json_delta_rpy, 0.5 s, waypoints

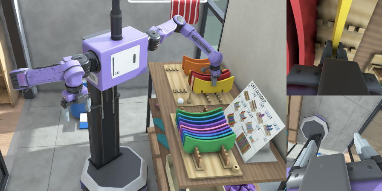R 329 -428 419, 0 0 -100, 0 -100 0, 94. L 303 646 110, 6 9 -99, 82 -57 0, 15. Base. Camera 1241 -902 1244, -59 55 -59, 67 75 4

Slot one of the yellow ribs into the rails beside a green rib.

{"right": {"position": {"x": -0.4, "y": -1.0, "z": -0.2}, "rotation": {"roll": 0.1, "pitch": -0.1, "yaw": 0.0}}, "left": {"position": {"x": 43.9, "y": -60.3, "z": 180.1}, "rotation": {"roll": -0.1, "pitch": 0.1, "yaw": 0.1}, "grip": 0.06}}
